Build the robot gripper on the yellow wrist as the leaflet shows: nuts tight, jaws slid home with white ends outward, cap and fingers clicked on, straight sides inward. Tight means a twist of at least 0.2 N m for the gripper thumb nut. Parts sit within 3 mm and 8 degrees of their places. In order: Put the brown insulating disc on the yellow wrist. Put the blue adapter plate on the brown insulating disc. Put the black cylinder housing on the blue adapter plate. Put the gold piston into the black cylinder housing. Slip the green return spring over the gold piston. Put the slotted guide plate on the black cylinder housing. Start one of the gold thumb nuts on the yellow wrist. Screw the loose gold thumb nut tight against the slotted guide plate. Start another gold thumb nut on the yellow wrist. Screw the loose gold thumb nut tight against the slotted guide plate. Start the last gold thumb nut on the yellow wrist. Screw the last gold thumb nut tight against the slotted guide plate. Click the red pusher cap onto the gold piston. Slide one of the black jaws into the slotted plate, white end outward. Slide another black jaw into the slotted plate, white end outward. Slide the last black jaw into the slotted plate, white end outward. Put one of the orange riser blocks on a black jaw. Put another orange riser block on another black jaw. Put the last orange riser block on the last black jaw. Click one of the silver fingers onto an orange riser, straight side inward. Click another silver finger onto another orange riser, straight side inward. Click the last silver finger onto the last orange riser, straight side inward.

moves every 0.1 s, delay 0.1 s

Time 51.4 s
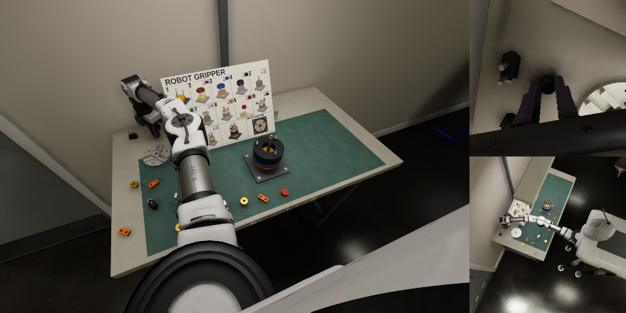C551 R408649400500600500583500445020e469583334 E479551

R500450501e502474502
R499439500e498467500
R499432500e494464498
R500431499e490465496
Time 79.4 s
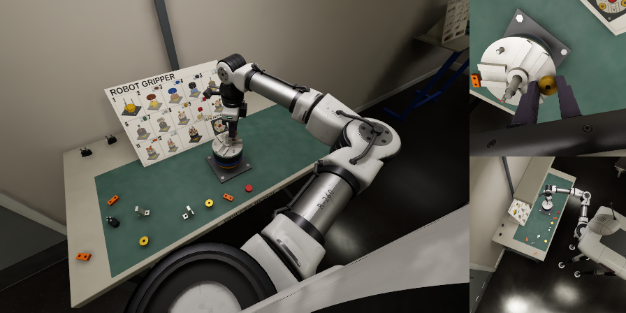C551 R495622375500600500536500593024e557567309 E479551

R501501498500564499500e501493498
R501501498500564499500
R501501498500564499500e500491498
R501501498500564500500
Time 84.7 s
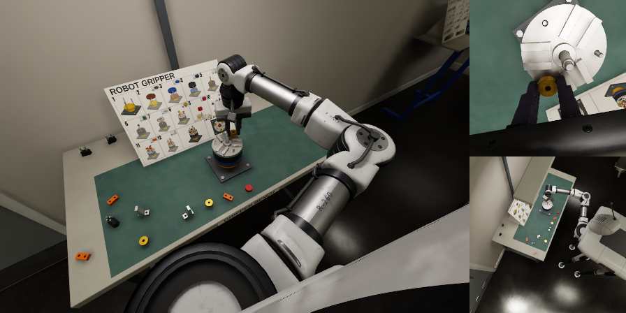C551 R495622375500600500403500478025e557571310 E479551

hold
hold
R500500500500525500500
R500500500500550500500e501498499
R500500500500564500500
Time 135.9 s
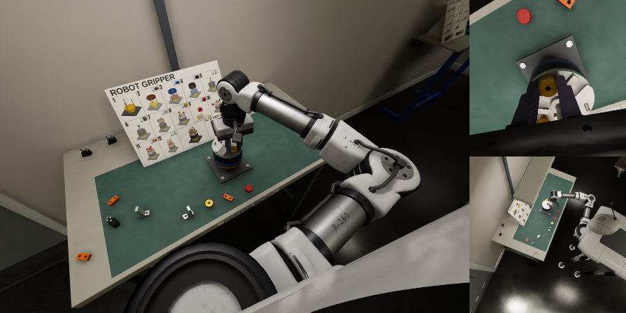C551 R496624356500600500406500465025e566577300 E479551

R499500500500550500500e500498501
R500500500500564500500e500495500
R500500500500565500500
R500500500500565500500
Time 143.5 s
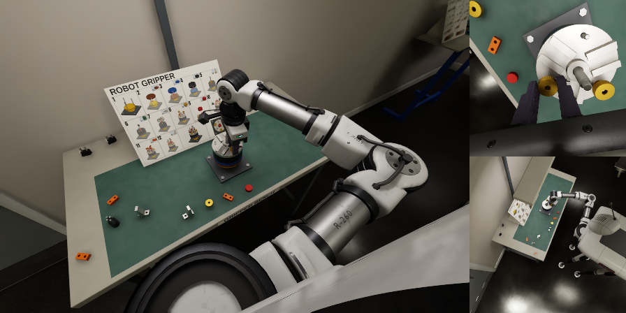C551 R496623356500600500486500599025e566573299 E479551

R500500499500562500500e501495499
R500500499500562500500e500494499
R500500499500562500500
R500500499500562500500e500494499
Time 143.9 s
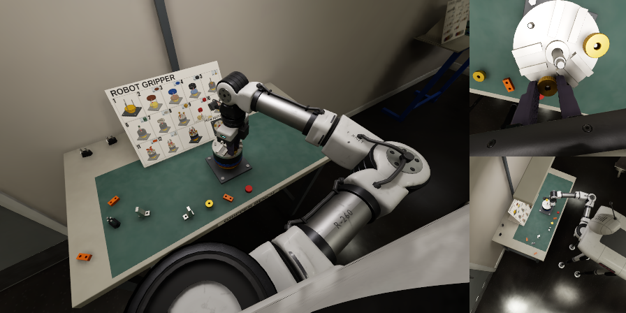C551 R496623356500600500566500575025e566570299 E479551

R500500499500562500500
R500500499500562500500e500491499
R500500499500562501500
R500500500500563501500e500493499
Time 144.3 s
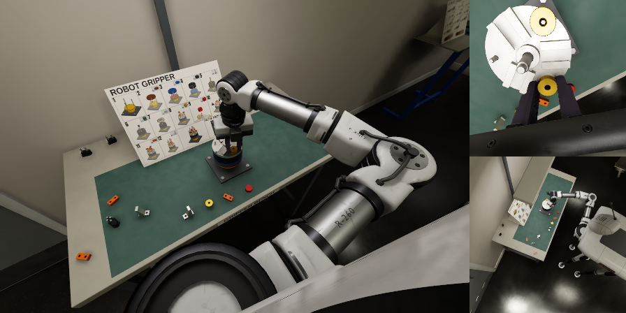C551 R496623356500600500600500500025e566568299 E479551

R500500500500563501500e500493499
R500500500500563500500
R500500500500564500500e499490499
R501500500500564500500
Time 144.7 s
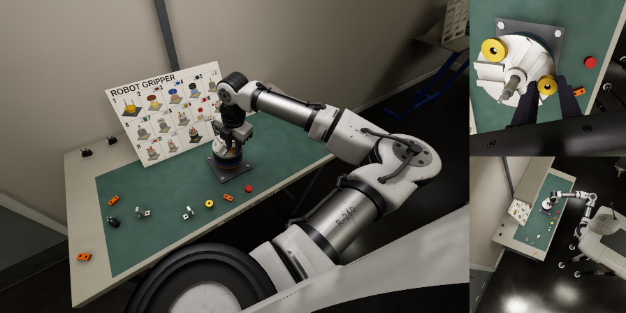C551 R496624356500600500565500424025e566566299 E479551

R501499500500559501500e499490498
R501499500500539500500
R501499500500517500500
hold
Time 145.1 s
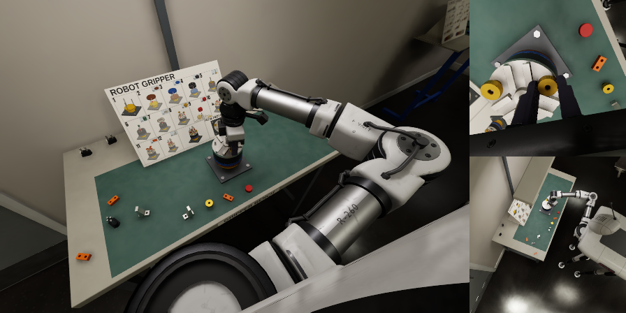C551 R496624356500600500515500401025e566562298 E479551

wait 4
R500499499
hold
hold
R500499499500511500500
R500499499500520500500
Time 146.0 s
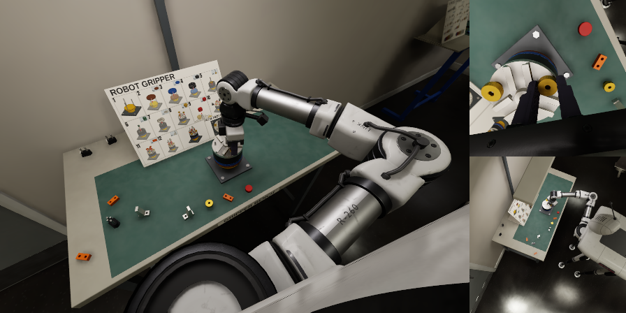C551 R496624356500600500511500401025e566563298 E479551

R501499499500518500500
hold
hold
hold
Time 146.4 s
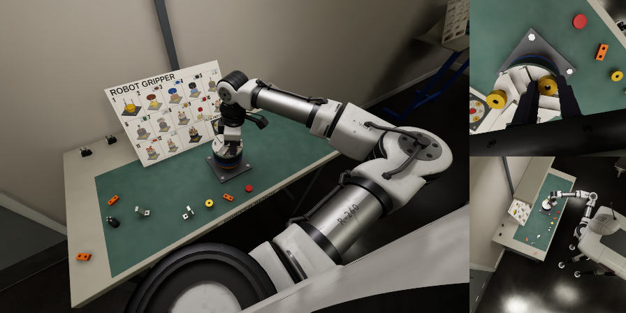C551 R496624356500600500495500400025e566562298 E479551

R500499499499514500500e499494500
R500499499499526500500
R500499499500522500500
hold
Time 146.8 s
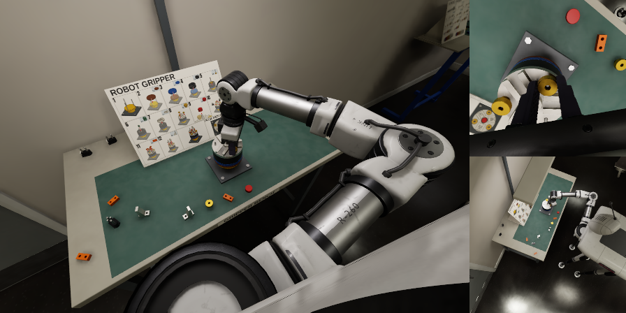C551 R496624356500600500473500404025e566561298 E479551

R500499499500502500500
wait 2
R500499499499501500510
R500499499499501500509
hold
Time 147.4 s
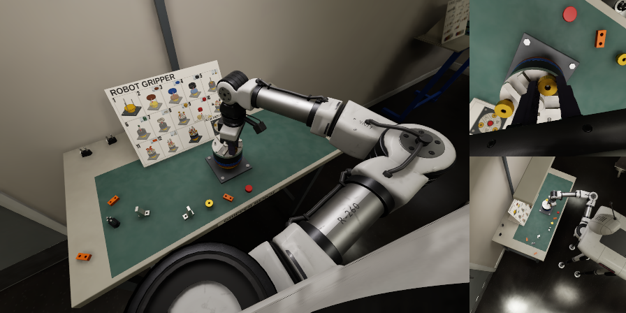C551 R496624356500600500471500404024e566561298 E479551

hold
hold
hold
R500493500
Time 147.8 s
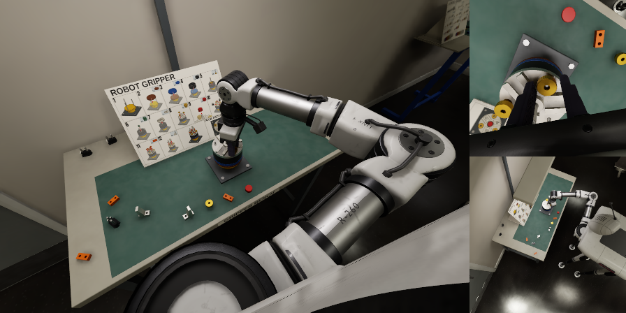C551 R496623356500600500471499404033e566561298 E479551

R500479500
R496474492501491500500
R487482478500477500500e501491495
R479502465500464500513
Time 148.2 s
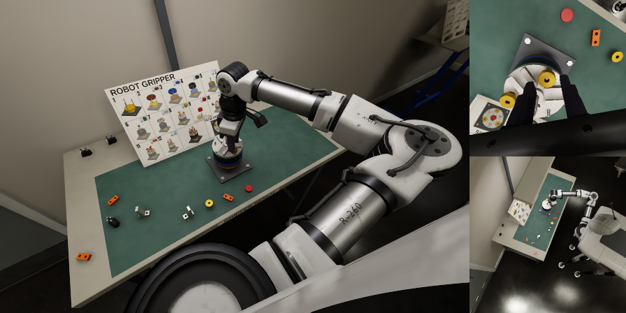C551 R495616354500600500479500402033e566557297 E479551

R474524457500456500500
R472539453500452500500
R472543452500451500500e501525506
R473542454500453500500e496522510
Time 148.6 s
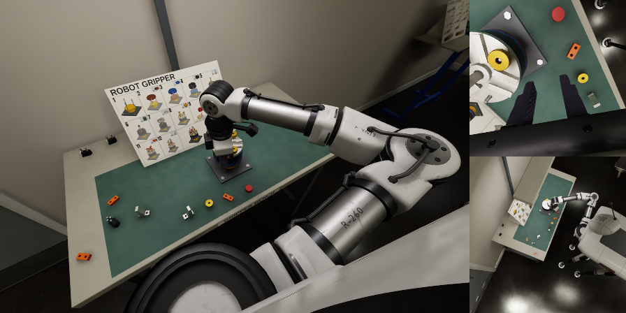C551 R485626336500600500539500408042e567565298 E479551

R475540458500456500500e495521512
R481537468499466500500e492519513
R489534481499481500500e495518509
R496525492499493500500e497513505
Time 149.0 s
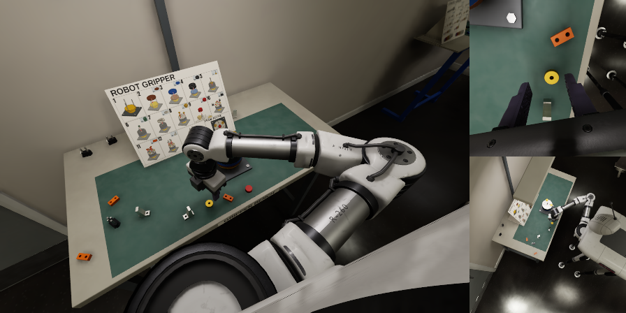C551 R477642321500600500581500442046e564573302 E479551

R498511497500498501500e499505501
R500502500
hold
hold
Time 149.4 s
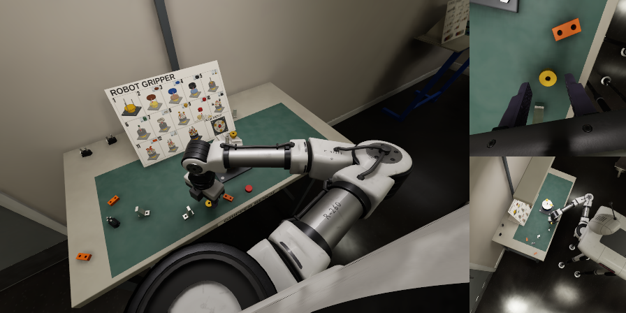C551 R476647320499600500583500444046e564575303 E479551

R500500500
hold
R500501500
hold
hold
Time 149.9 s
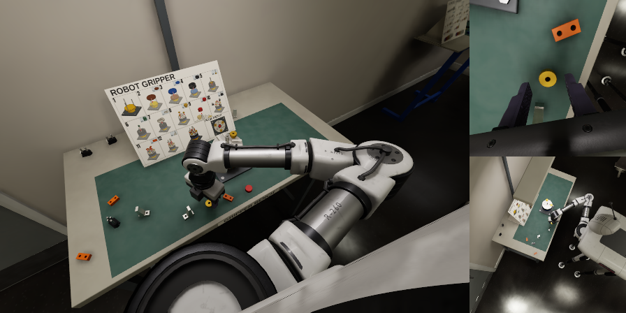C551 R476647320499600500583501444046e564575302 E479551

hold
R500509500
R500516501
R500516500
R500508500500500499500
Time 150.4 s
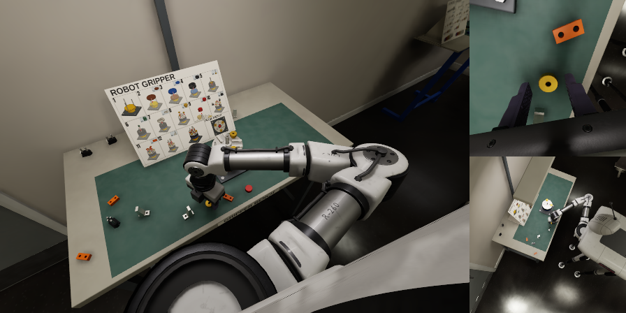C551 R476652320499600500583501444046e564577303 E479551

hold
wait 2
R500500500500500500460
R500500500500500500460
R500500500500500500460
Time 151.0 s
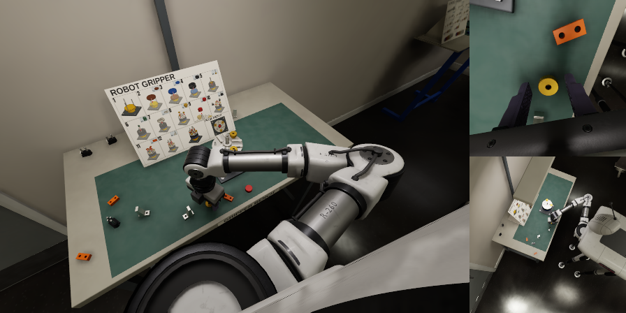C551 R476652320500600500583500444046e563578303 E479551

hold
R500500500500500500469
hold
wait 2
R500487500500499500500
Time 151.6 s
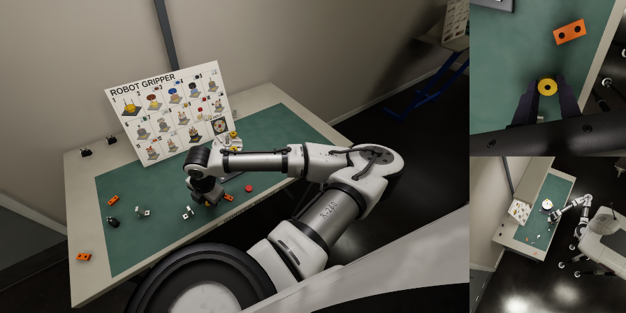C551 R476652320500600500583500444025e563578303 E479551

R500473502500496500500
R501461506500484500500
R501460511500470500500
R502469515500457500500e499483499
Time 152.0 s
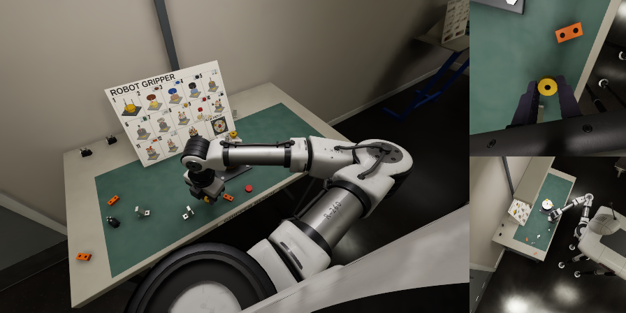C551 R476641322500600500590500457025e564571302 E479551

R502481517500449500500e497489501
R502487519500446500500
R501488519500445500500
R501488519500445500500
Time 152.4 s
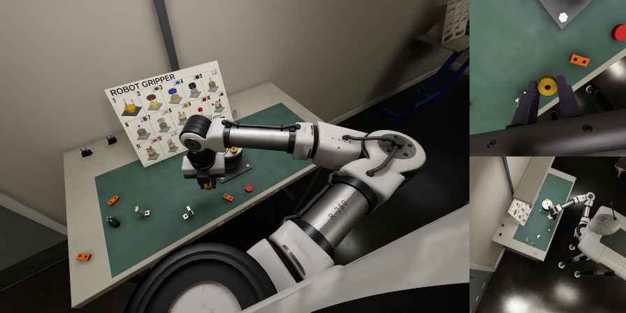C551 R477633329500600500597500525025e563568303 E479551

R502489519500445499500e496499505
R502489519500445500500e497499504
R502489519500445500500e496501505
R501488518500445500500e497503505
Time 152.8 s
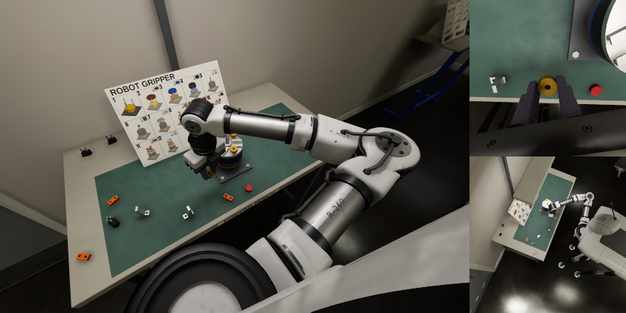C551 R477628336500600499553501585025e562569305 E479551

R502488519501445500500e494500506
R502488519501445500500
R502488519501445500500
R502489518500445500500e494503507
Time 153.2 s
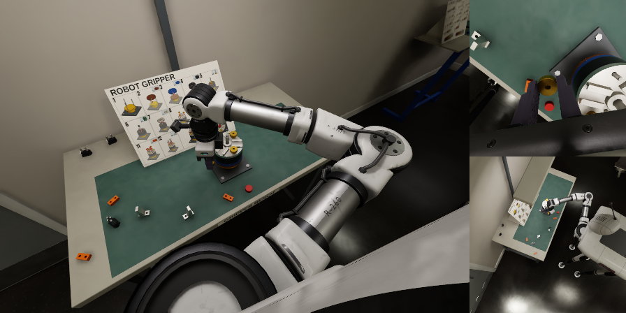C551 R478623344499600500479500598025e560570307 E479551

R502489519500445500500e495500506
R502489519500445500500e495500506
R501488518501445500500e492502508
R501488518501445500500e492501508
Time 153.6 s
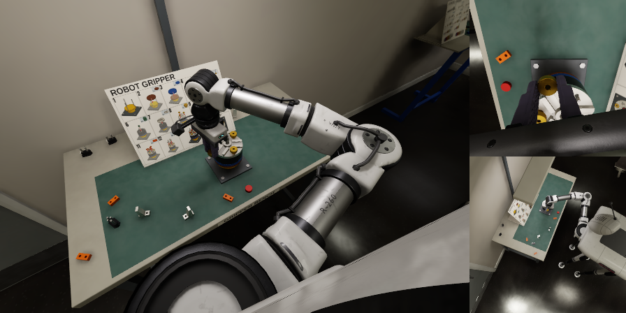C551 R478619351500600499417500556025e558570310 E479551

R502488518501446500500e493501507
R502488519500446500500e492501508
R502489519500445500500e492501508
R502493518500446500500e493501507
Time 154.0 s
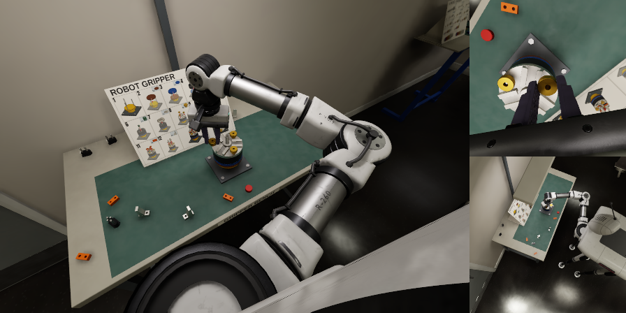C551 R479613359500600499401500484025e554571313 E479551

R501498517501450500500e494503506
R501509511501466500500
R501518506500482500500
R500516502500494500500
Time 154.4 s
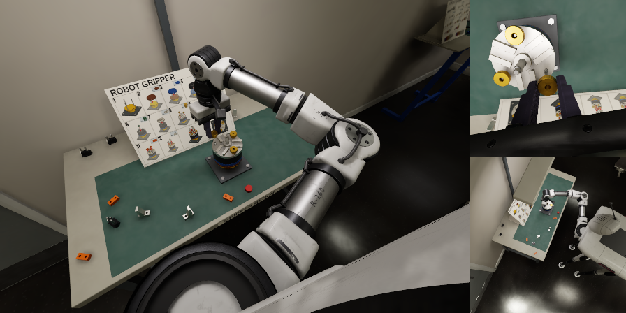C551 R479615364500600500427500432025e553574314 E479551

hold
R500501499
R500500499500500500500
hold
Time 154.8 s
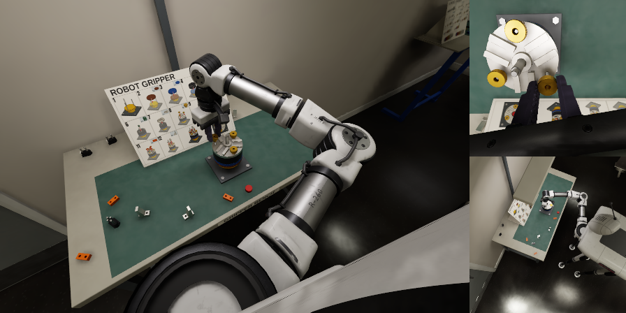C551 R479618365500600500429500430025e553575314 E479551

R500501500
R500503500
R500506500
R500507500
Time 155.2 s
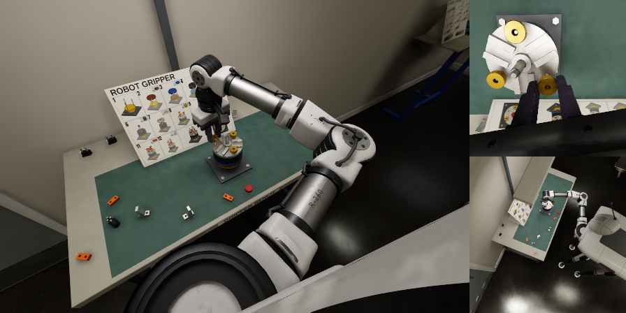C551 R479619365500600500429500430025e553576314 E479551

R500507500
R500507500
R500507500
R500506500
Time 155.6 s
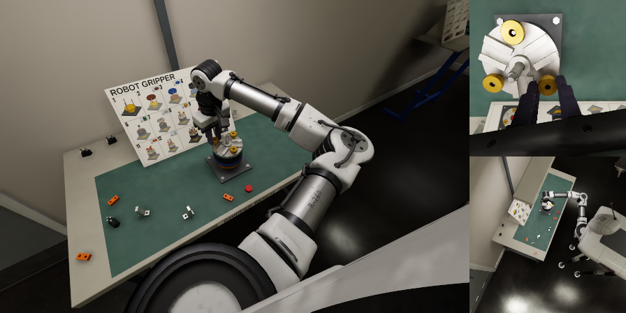C551 R479622365500600500429500430025e553577314 E479551

R500504499
hold
hold
R500502499500524500500e500498500
R500502499500548500500
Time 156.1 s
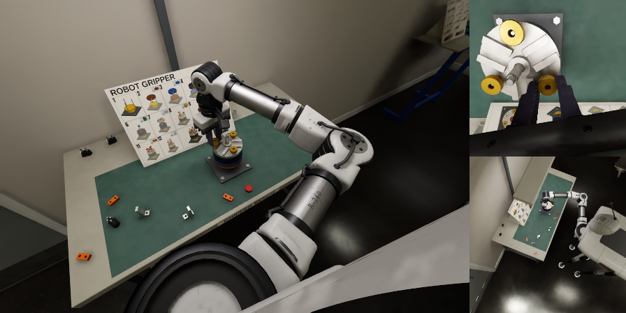C551 R479622365500600500427500431025e553577314 E479551

R500502499500562500500e500498500
R499502499500564500500e500498501
R499502499500564500500e501496499
R499502499500564500500
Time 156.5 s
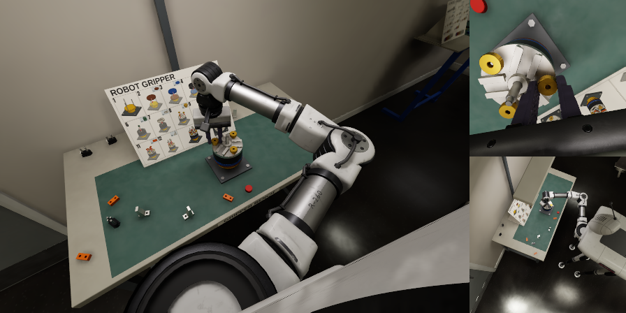C551 R479623365500600500400500508025e553576314 E479551

R499502499500564500500e500498500
R499502499500565501500e501497499
R499502499500564501500
R499502499500564501500
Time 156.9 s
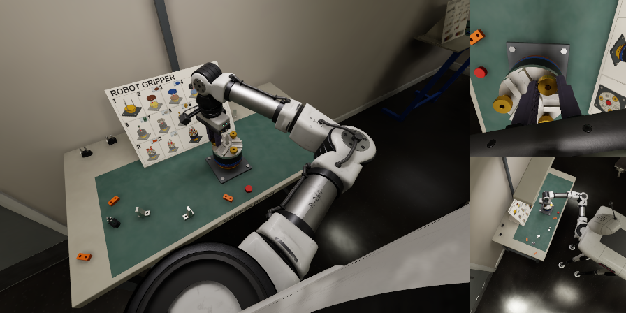C551 R479623365500600501443500582025e553576314 E479551

R499502500500564501500
R499502500500564501500e500494500
R499502500500564500500
R499502500500564500500e501494499
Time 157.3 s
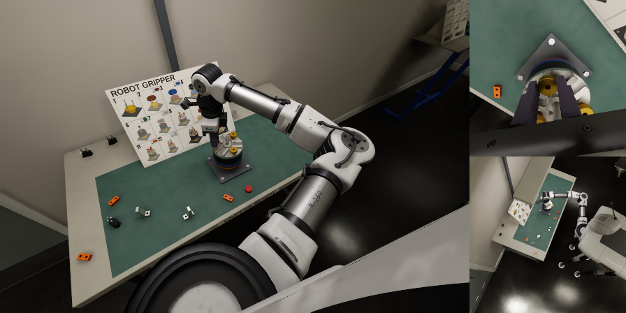C551 R479624365500600500527500596025e553575314 E479551

R499502500500564501500e499496500
R499502500500564501500
R499502500500564500500e501495499
R499501500500564500500
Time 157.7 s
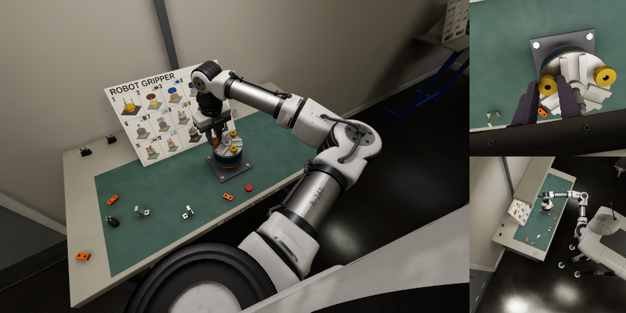C551 R479622365500600500591500540025e554571314 E479551

R499501500500564500500e501494499
R499501500500564500500
R500501500500564500500e502495498
R500501500500564500500
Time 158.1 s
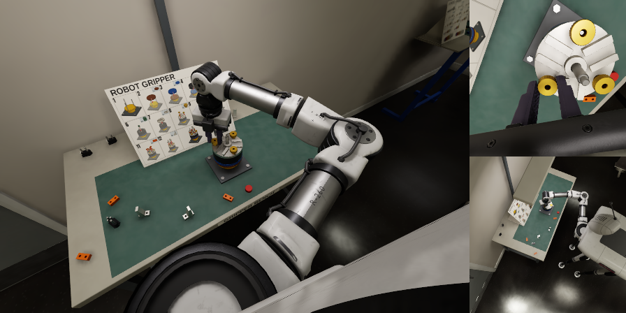C551 R479623365500600500589500455025e554570314 E479551

R500501500500564500500e499494500
R500501500500564500500
R500501500501563500500e501492498
R500501500501559500510
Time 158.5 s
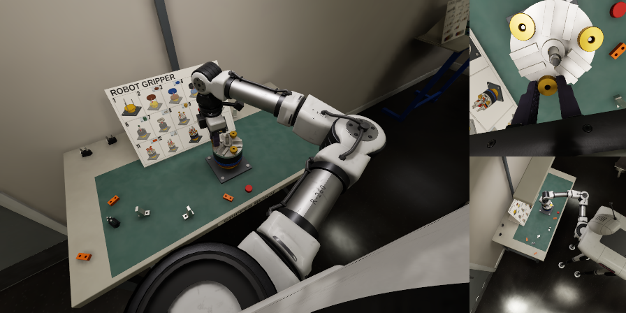C551 R479623365500600500521500402025e554568313 E479551

R500501500500540500508
R500501500500519500500
hold
R500501500500501500500
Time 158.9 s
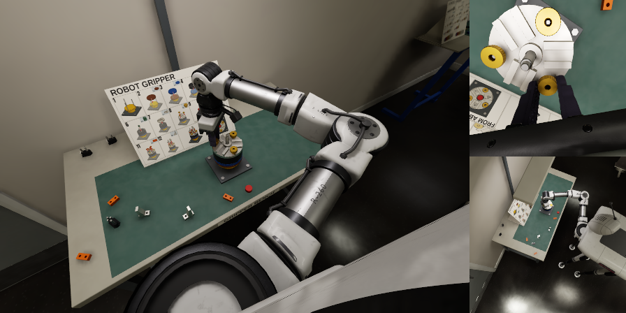C551 R479623365500600500474500404032e554567313 E479551

hold
hold
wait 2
R500500500500475500500e500500500
R500500500500450500500
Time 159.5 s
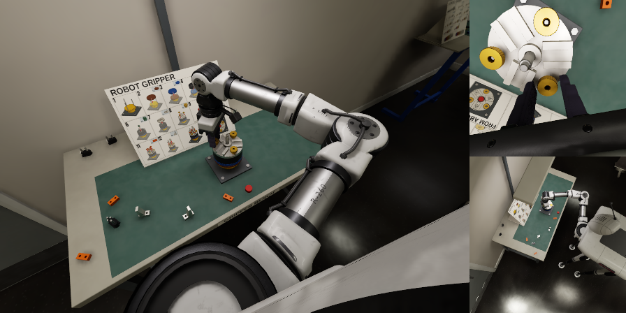C551 R479623365500600500475500403033e554567313 E479551

R500500500500437500500e501506500
R500500500500436500500
R500500500500435500500e499504501
R500500500500435500500
